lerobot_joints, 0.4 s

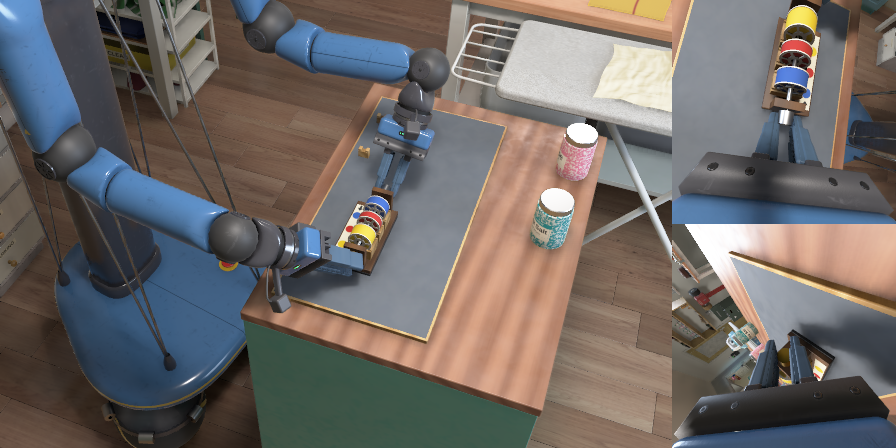R joints -3 -1 91 46 -53 -128, 550 -59 55, 56 61 -55, -63 -12 -77, 20. L joints 4 14 84 31 -101 104, 514 134 56, -4 -51 -86, -97 -18 15, 18. Torso joints 629. Base. Camera 974 -796 1069, -36 58 -73, 85 52 0
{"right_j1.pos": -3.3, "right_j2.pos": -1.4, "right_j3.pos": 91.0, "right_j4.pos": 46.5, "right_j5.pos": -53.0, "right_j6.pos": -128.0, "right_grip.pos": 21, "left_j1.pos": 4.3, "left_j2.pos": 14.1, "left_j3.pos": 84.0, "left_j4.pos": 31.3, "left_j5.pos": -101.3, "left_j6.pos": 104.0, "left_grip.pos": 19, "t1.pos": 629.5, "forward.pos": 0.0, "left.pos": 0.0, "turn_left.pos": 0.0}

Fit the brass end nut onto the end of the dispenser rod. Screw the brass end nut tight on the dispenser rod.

{"right_j1.pos": -5.0, "right_j2.pos": 16.8, "right_j3.pos": 79.6, "right_j4.pos": 30.7, "right_j5.pos": -89.8, "right_j6.pos": -96.4, "right_grip.pos": 12, "left_j1.pos": 1.5, "left_j2.pos": -7.0, "left_j3.pos": 103.7, "left_j4.pos": 28.0, "left_j5.pos": -62.9, "left_j6.pos": 84.6, "left_grip.pos": 11, "t1.pos": 629.3, "forward.pos": 0.0, "left.pos": -0.1, "turn_left.pos": 0.0}
